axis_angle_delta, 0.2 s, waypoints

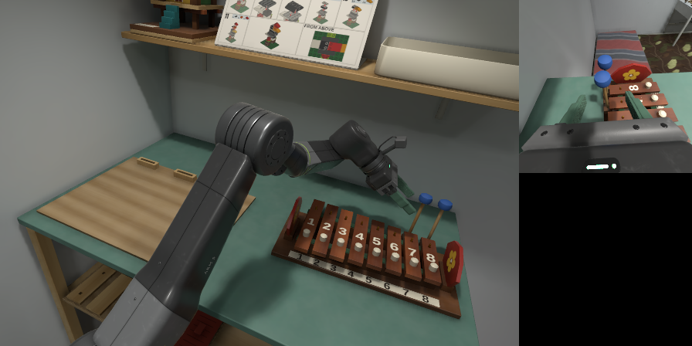R 694 -384 163, 4 -81 -59, -100 -5 0, 72. Base. Camera -81 -255 606, 80 30 -51, 40 -91 9

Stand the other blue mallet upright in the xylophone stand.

position: 0.0 2.6 1.1; rotation: 0.44 0.80 -0.41 0.1; gripper: 10.3
base: 0.0 0.0 0.0
